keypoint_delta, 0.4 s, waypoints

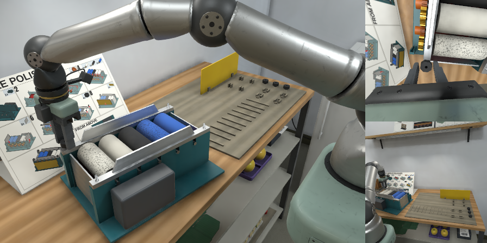R -294 435 628, 0 100 0, 79 0 -62, 33. Base. Camera 1408, 0 52 86, 100 0 0

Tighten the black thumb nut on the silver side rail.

R500500500490501455510501545
